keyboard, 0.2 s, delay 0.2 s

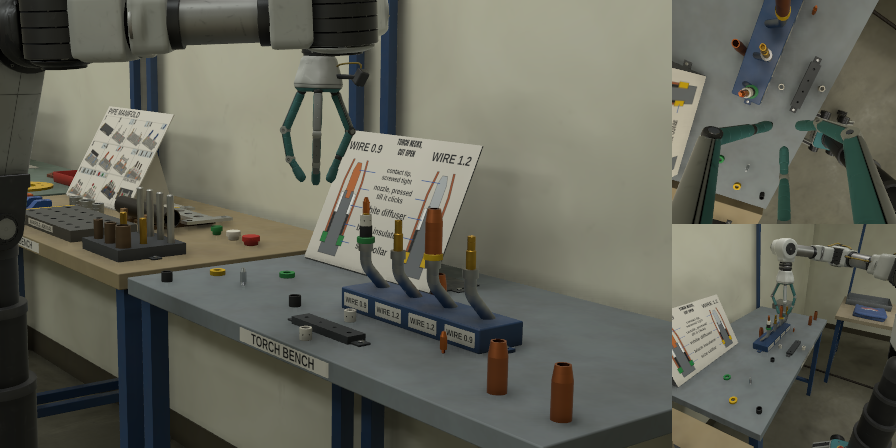R -33 236 1879, -3 100 -2, -86 -3 -51, 41, tips 0 -27 200, 23 13 200, -23 13 199. Base. Camera 482, 0 17 99, 100 -1 0

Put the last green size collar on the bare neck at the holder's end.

> a9 f26 w45
